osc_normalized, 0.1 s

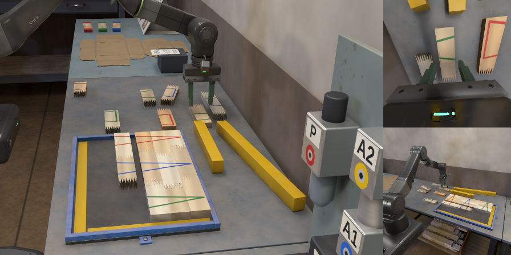R 741 39 59, 0 0 -100, -100 -1 0, 52. Base. Camera 447 -1388 619, 17 90 -41, 98 -17 2

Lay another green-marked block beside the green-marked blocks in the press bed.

[-0.001, -0.009, -0.067, 0.000, 0.000, 0.000, 0.05, 0.000, 0.000, 0.000]
